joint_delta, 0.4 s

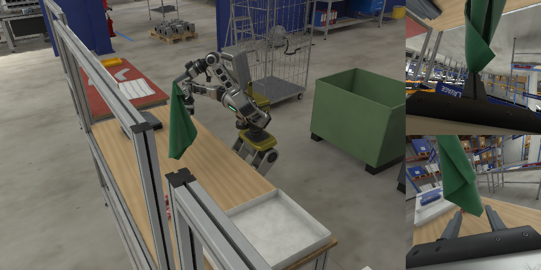R joints 92 65 -86 135 -142 20 59, 435 -54 1083, 59 79 -13, 80 -60 -2, 53. L joints 132 28 -66 60 -83 85 10, 509 128 1406, 71 -49 -50, 57 82 0, 3. Torso joints 333. Base. Camera 1058 1549 1977, -37 -78 -51, -89 46 -6

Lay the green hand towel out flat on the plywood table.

R464489523491456474509500 L500500500501500499500501 B500500500
